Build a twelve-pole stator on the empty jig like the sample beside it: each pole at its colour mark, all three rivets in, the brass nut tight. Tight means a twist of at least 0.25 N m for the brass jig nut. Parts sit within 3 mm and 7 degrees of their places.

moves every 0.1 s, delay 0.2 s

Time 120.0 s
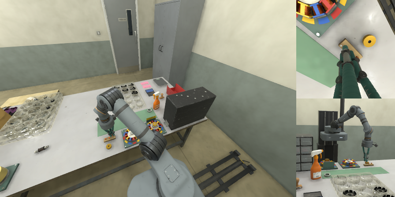C539 R422686363499600500536501407011e456571337

R552495499
R552500499
R550501499
R543501499
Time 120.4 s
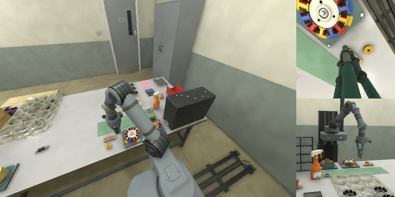C539 R439680362499600501536501407011e469561337

R531500499
R518500499
hold
hold
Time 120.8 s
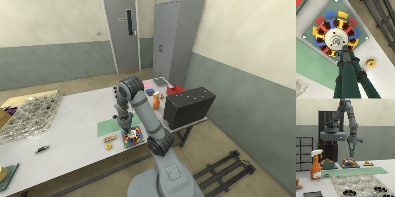C539 R457680361499600500535501407011e480557339

R500500500
hold
R500502500
R500505500
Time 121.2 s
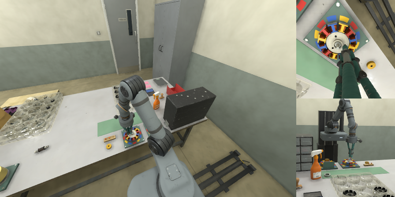C539 R459680361500600500536500407011e481557339

R500508500
R501511500
R501511500
R500508500
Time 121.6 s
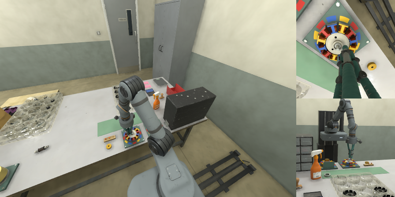C539 R459683361500600500535500407011e480558341

R500506500
R499505500
R500504500
hold
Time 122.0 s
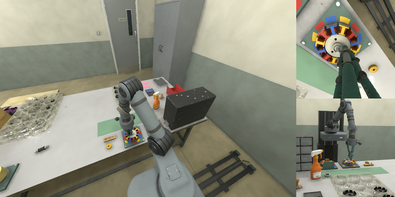C539 R459686361500600500536500407011e478560342

R500501500
hold
hold
R500500500500500500510
R500500500500500500509
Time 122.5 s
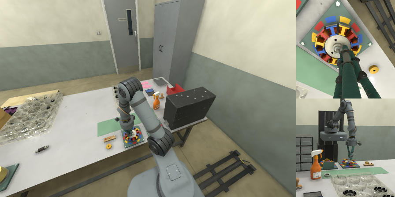C539 R459687361500600500536500407011e478561342

hold
hold
R500495500
R500486500
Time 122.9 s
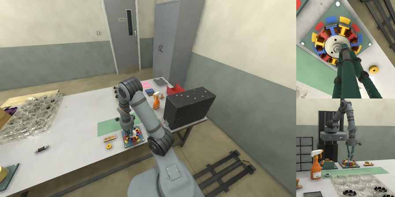C539 R459687361500600500536500407020e478561342

R492480499
R477478499
R461484498500500500504
R450493498
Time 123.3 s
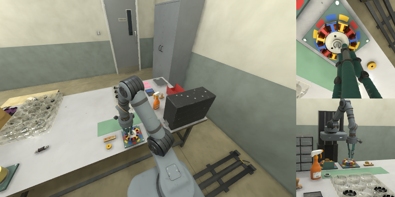C539 R457680361499600500535501406020e479558340

R445502498
R444508498
R448515497
R453524497
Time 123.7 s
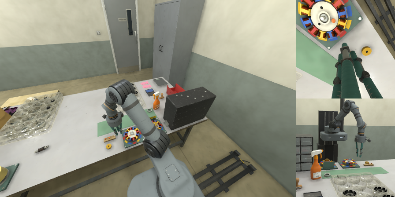C539 R433679361500600500535500406024e465563336

R463527498
R474522500
R486512500
R495505500
